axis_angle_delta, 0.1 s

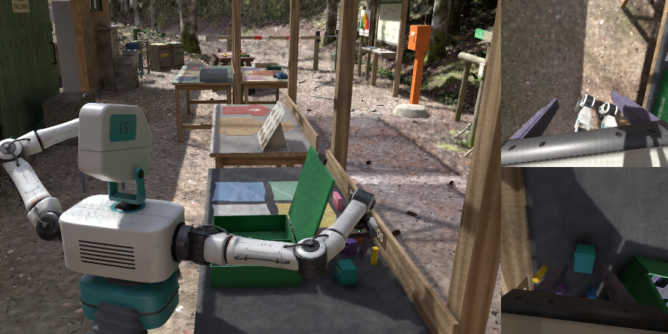R 365 -647 96, 28 11 -95, -37 93 0, 77. L 380 270 258, 0 0 -100, 50 -87 0, 128. Base. Camera -1057 -645 903, 92 22 -33, 24 -97 1

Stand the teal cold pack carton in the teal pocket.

right position: 1.0 0.3 -1.5; rotation: -0.30 0.85 0.43 3.3
left position: 0.0 0.0 0.0; rotation: -0.77 0.62 0.15 0.1
base: 0.0 0.0 0.0
